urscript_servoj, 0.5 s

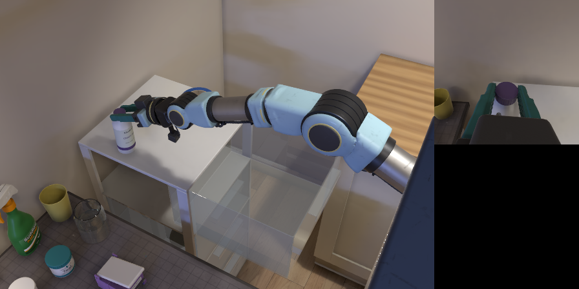R joints 2 61 1 54 4 0 -4, 1095 -146 1029, 91 -1 -41, -1 -100 -1, 31. Torso joints 655. Camera 387 495 1796, 38 -60 -70, -86 -51 -3
servoj([0.0303, 1.0563, 0.0243, 0.9353, 0.0672, -0.0013, -0.0784])
rq_move(155)
set_torso([0.655])

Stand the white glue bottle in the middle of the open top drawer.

servoj([0.0867, 0.8284, 0.0870, 1.4156, 0.0349, -0.2466, -0.0874])
rq_move(255)
